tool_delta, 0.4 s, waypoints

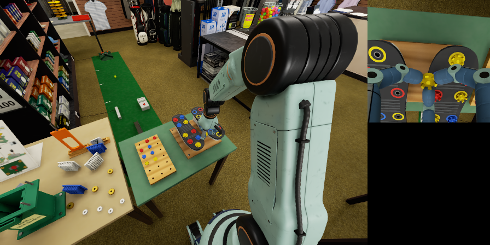R 117 599 434, -1 100 -1, -100 -1 -7, 18, tips 0 -18 131, 15 8 131, -14 8 131. Base. Camera 773, 0 76 66, 100 0 0

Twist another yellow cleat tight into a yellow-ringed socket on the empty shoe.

R474424508501500476486t500507496i491495495m508495494
